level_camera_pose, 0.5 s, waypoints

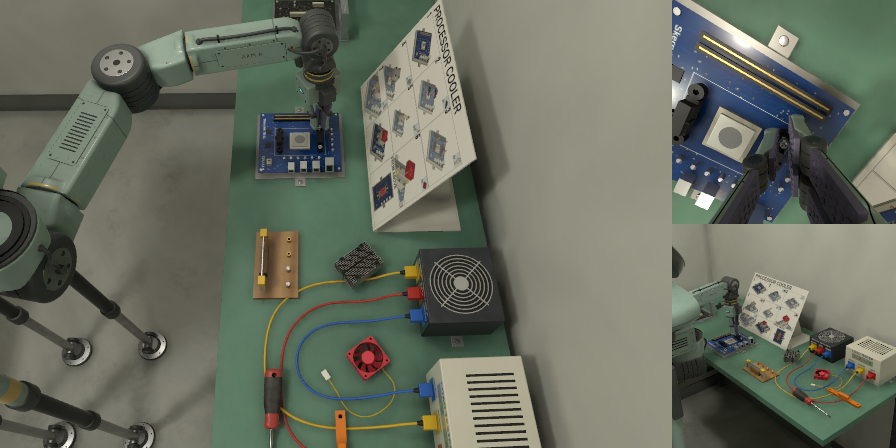R -11 894 767, 0 100 0, 84 0 54, 8. Camera 1745, 3 87 48, 100 -3 0
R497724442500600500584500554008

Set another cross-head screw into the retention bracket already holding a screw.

R497725442500600500584500554007
